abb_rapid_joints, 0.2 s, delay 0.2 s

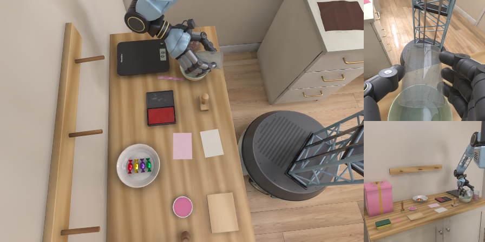R joints -19 91 9 49 -8 100 -85, 604 238 113, -79 -34 -51, -40 92 0, 61, tips 0 -45 176, 30 32 178, 0 39 178, -30 35 178. Torso joints 840. Camera 376 666 777, 21 -25 -94, -77 -63 0
MoveAbsJ [-19.5,90.7,9.3,48.9,-8.2,100.4,-85.4], vmax, fine, tool0;
g_MoveTo 60.6;
Set_thumb [0.0,-45.1,175.8];
Set_index [30.3,32.1,178.0];
Set_middle [0.0,38.8,177.9];
Set_ring [-30.3,35.4,178.0];
Set_torso [840.3];

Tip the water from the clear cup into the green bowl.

MoveAbsJ [-18.6,83.2,9.4,61.8,-8.8,87.7,-84.2], vmax, fine, tool0;
g_MoveTo 46.1;
Set_thumb [0.0,-35.0,174.2];
Set_index [30.3,25.4,176.2];
Set_middle [0.0,32.9,176.9];
Set_ring [-30.3,30.5,177.2];
